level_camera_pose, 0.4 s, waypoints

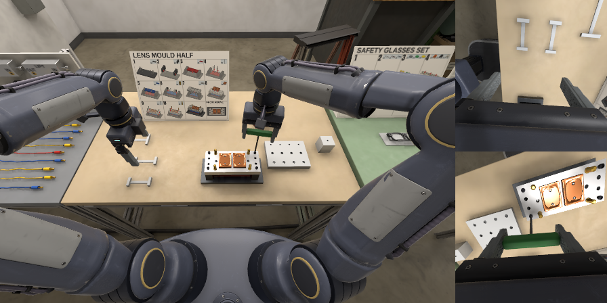R 102 470 389, 0 100 0, -98 0 18, 83. L -278 468 343, 0 100 0, 0 0 100, 106. Base. Head 0 55. Camera 656, 0 82 57, 100 0 0
R526618347500600500402500518083 L431617336500600500500500600106 B500500500 E500500

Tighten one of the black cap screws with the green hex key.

R526618347500600500430500429070
